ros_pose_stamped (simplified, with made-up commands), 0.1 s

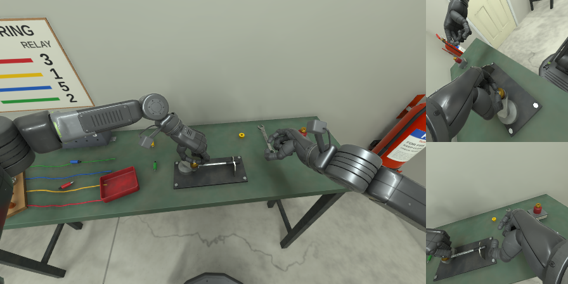R 451 -139 1007, 26 72 -64, 94 -34 0, 15, tips 17 26 106, 17 68 108, 6 44 74, -10 40 66, -22 39 60. L 450 74 925, -1 0 -100, 14 99 0, 1, tips 17 -35 106, 18 -58 108, 6 -43 65, -10 -41 58, -21 -40 53. Head 2 45. Camera 86 2 1405, 69 2 -72, 3 -100 0
right_pose: {position: {x: 0.4505, y: -0.1389, z: 1.0069}, orientation: {x: -0.742, y: -0.520, z: -0.346, w: 0.242}}
right_gripper: {position: 0.0151}
right_thumb: {thumb_x: 0.0173, thumb_y: 0.0257, thumb_z: 0.1062}
right_index: {index_x: 0.0171, index_y: 0.0680, index_z: 0.1077}
right_middle: {middle_x: 0.0062, middle_y: 0.0436, middle_z: 0.0740}
right_ring: {ring_x: -0.0099, ring_y: 0.0403, ring_z: 0.0660}
right_little: {little_x: -0.0216, little_y: 0.0392, little_z: 0.0599}
left_pose: {position: {x: 0.4500, y: 0.0735, z: 0.9253}, orientation: {x: -0.071, y: -0.997, z: -0.002, w: 0.003}}
left_gripper: {position: 0.0012}
left_thumb: {thumb_x: 0.0173, thumb_y: -0.0346, thumb_z: 0.1064}
left_index: {index_x: 0.0184, index_y: -0.0581, index_z: 0.1075}
left_middle: {middle_x: 0.0064, middle_y: -0.0435, middle_z: 0.0652}
left_ring: {ring_x: -0.0099, ring_y: -0.0409, ring_z: 0.0582}
left_little: {little_x: -0.0213, little_y: -0.0398, little_z: 0.0528}
head: {pan: 0.031, tilt: 0.779}

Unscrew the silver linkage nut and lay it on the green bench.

right_pose: {position: {x: 0.4510, y: -0.1390, z: 1.0072}, orientation: {x: -0.743, y: -0.521, z: -0.346, w: 0.241}}
right_thumb: {thumb_x: 0.0173, thumb_y: 0.0253, thumb_z: 0.1062}
right_index: {index_x: 0.0168, index_y: 0.0681, index_z: 0.1077}
right_middle: {middle_x: 0.0060, middle_y: 0.0437, middle_z: 0.0733}
right_ring: {ring_x: -0.0100, ring_y: 0.0403, ring_z: 0.0661}
right_little: {little_x: -0.0214, little_y: 0.0393, little_z: 0.0600}
left_pose: {position: {x: 0.4496, y: 0.0750, z: 0.9243}, orientation: {x: 0.112, y: -0.994, z: 0.003, w: 0.003}}
left_gripper: {position: 0.0000}
left_thumb: {thumb_x: 0.0193, thumb_y: -0.0496, thumb_z: 0.0974}
left_index: {index_x: 0.0214, index_y: -0.0441, index_z: 0.0985}
left_middle: {middle_x: 0.0064, middle_y: -0.0445, middle_z: 0.0632}
left_ring: {ring_x: -0.0100, ring_y: -0.0412, ring_z: 0.0568}
left_little: {little_x: -0.0212, little_y: -0.0406, little_z: 0.0521}
head: {pan: 0.030, tilt: 0.778}
